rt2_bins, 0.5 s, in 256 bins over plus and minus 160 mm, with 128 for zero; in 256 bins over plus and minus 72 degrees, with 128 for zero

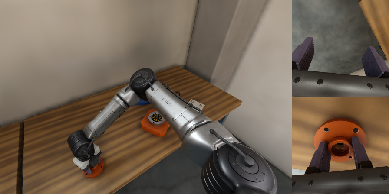R 486 -288 886, 0 0 -100, -26 -97 0, 43. L 517 82 1158, 0 0 -100, 0 -100 0, 94. Base. Head -75 40. Camera 182 -82 1518, 20 -74 -65, -97 -26 0

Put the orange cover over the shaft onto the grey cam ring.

0 102 90 159 128 128 146 164 128 128 128 128 128 128 0 128 128 128 128 128
